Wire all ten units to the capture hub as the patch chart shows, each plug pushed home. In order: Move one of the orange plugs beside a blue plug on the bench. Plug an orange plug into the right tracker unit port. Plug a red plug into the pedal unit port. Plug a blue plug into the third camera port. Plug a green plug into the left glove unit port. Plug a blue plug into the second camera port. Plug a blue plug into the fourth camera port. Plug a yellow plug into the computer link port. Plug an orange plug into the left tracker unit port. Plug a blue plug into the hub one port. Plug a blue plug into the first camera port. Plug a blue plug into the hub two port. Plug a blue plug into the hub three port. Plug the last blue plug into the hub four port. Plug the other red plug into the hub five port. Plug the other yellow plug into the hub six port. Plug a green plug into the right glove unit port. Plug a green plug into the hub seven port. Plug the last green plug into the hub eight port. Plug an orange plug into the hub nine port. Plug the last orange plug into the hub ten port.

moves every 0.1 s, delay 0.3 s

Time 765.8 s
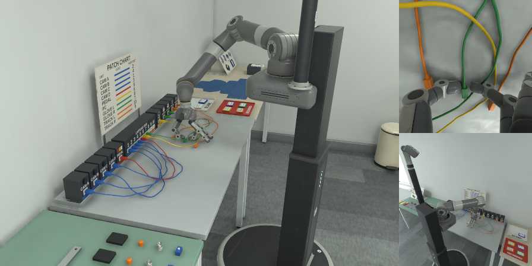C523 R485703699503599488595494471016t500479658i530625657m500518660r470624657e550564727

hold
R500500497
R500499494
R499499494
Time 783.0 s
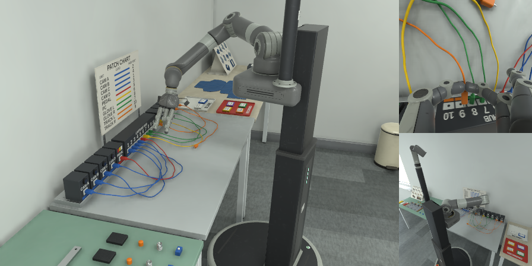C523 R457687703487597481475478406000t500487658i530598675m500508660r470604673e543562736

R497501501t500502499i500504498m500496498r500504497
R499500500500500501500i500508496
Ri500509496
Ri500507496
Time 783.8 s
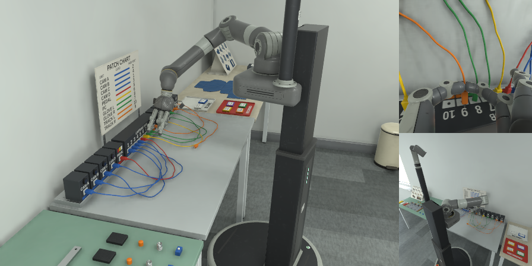C523 R453689704486597481475478406000t500487658i530605671m500508661r470610669e541564736

R499505504492496496500
R498505503491496495500t500503498i500499501m500495497r500499500
R498505503492496496500t500504498i500496502m500494497r500497502
R497505502494497497500i500494503m500493496r500495503
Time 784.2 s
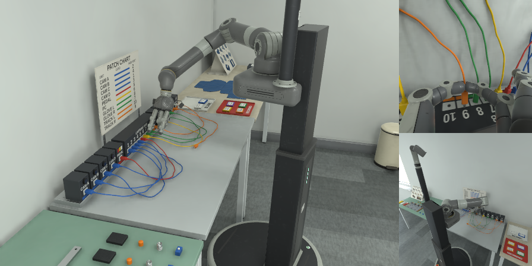C523 R453690705490596473478471407000t500487658i530607670m500508661r470610668e541569736

R497504502495498498500t500505497i500493504m500492495r500493504
R497504500i500493504
R497503500t500503498m500495497r500495503
R497503499t500502499i500501499m500496498r500497501
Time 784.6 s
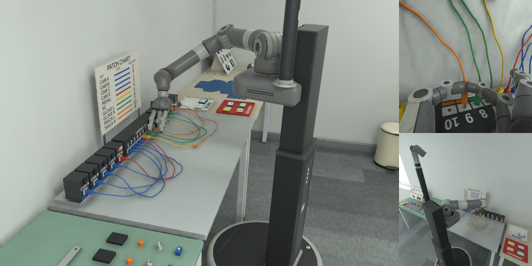C523 R452692706497593462481463409000t500487658i530601673m500508660r470605671e538576734

R497502500i500505497r500501499
R497500501i500507496r500504498
R498498501502500501500i500506497r500505497
R497497500505501505500t500503498m500495497r500502499
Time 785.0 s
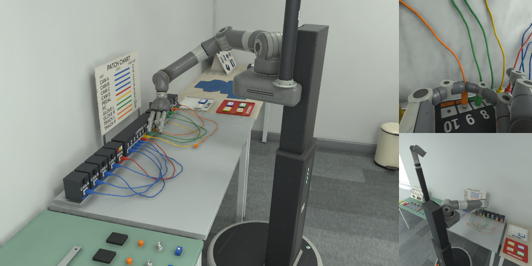C523 R450694705497593462481462409000t500487658i530599674m500508660r470601674e536577734

R497495499508503508500t500504498i500499500m500494497r500498501
R497493499510503509500i500495503m500493496r500495503e511482506
R495494499512502509500t500505497i500493503m500492495r500494503e504481502
R494495500510501506500t500506496i500494503r500495503e498482499
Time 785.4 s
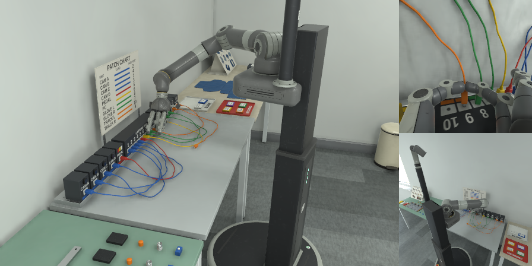C523 R450693705491594469481467407000t500487658i530604671m500508661r470604672e539574735

R492495501i500495502m500491495r500496502
R491497502501500502500r500496502
R490498503i500498501r500498501
R490497503r500498501
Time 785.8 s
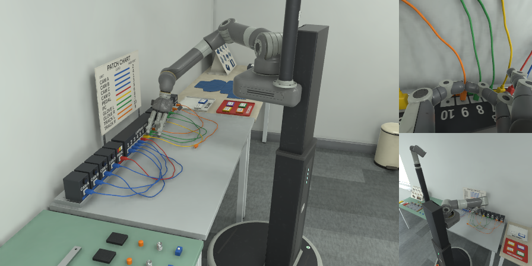C523 R449691705483597481481478404000t500486659i530597675m500508661r470598675e539567735

R492498502
R493498502
hold
hold
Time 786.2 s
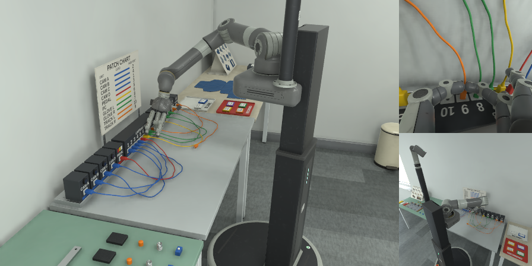C523 R447691705482596481481477404000t500486659i530595676m500508661r470596676e539568735

R497499501t500505496i500502499m500493495r500502499
R501499500t500501497i500513493m500500497r500513492
R501500500t500495499i500522487m500508499r500517490
Rt500493500i500520487m500510500r500522486
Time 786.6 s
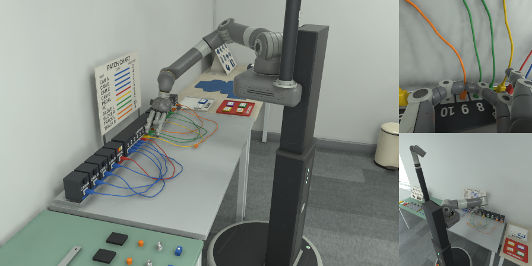C523 R447691705482596481481477404000t500486659i530595676m500508661r470596676e539568735

R501499500t500493500i500515490m500509501r500516489
R501498500t500496500i500510493r500512490
R504488499500498500500i500506495
R509479496500495499500
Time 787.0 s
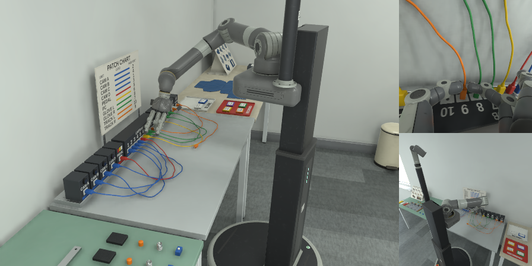C523 R448691705481596481482477404013t500480658i530618662m500517660r470618662e539567735

R522479490502485499500i500503497
R534484484503474499500e515479503
R540489481503468499500e513482502
R541492480504467499500t500501500e512481501
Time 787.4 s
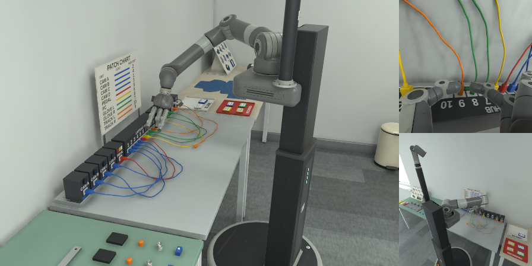C523 R453684703484597480493479402017t500479658i530621660m500519660r470624657e542560736

R542497480504467500500
R541501479503467500500
R541504480503467500500
R541507481504468501500e502489498
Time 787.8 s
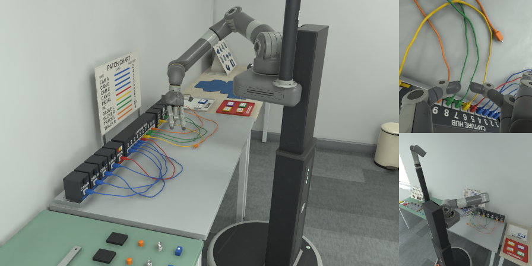C523 R471681695494598481541485410016t500479658i530622659m500519660r470625657e548552736

R538509482503471501500
R533509484502474501500
R526508488502479501500
R519506490501485500500
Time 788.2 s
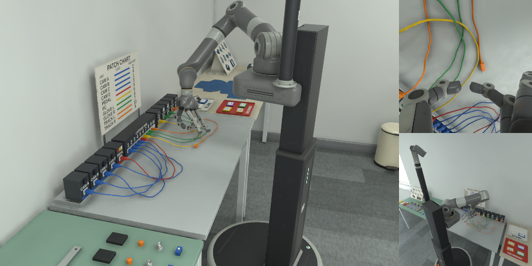C523 R490683686500599485579491440016t500480658i530622659m500519660r470625657e549546735

R513504493501490500500e499500500
R508503497501494500500e501501501
R504502499500497500500
R501500499
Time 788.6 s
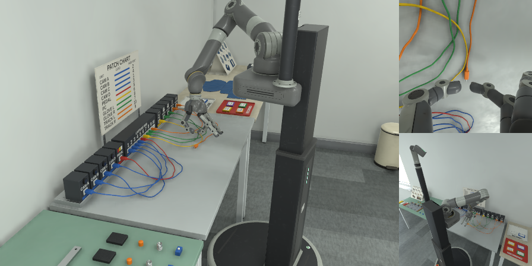C523 R499686682502599488592494462016t500480658i530622659m500519660r470625657e547545734

hold
R500500500500500500500
hold
hold
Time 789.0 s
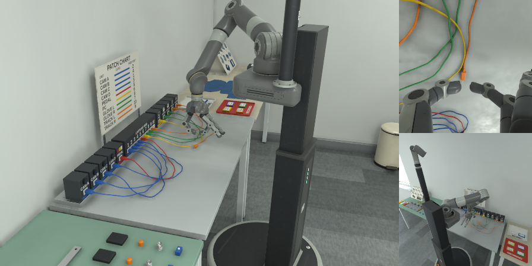C523 R500687682502599488593494464016t500480658i530622659m500519660r470625657e547545734

hold
hold
R502509502500501500500t500501499i500502498m500498499r500500501
R503519504500502500500t500503499i500499500m500496498r500497503
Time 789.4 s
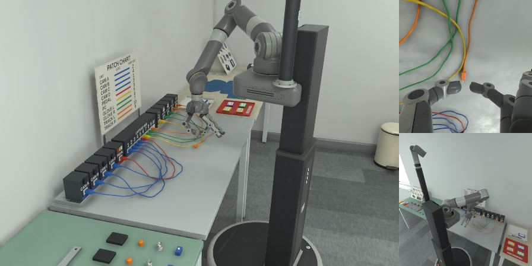C523 R500687682502599488593494464016t500480658i530622659m500519660r470625657e547545734

R502525504500503500500t500501500i500502498m500499500r500500501
R502526503t500502499i500502498m500497499r500497503
R501520502500501500500t500499500i500506495m500501501r500501499e498519503
R501513501t500500501i500503497
